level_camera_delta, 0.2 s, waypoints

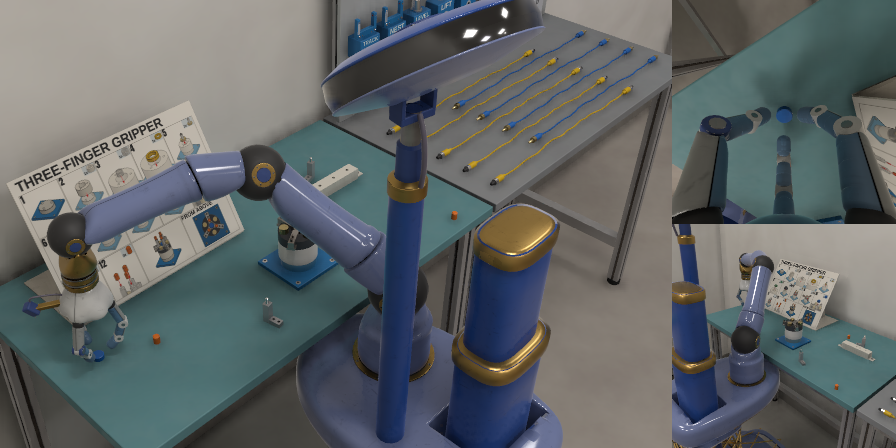R -423 1136 1126, 0 100 0, 19 0 98, 36, tips 0 -26 146, 22 13 147, -23 13 146. Base. Camera 1170, 1 61 80, 100 -1 0

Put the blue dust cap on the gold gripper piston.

R500518500500500500499t500500500i500500500m500500500 B500500500
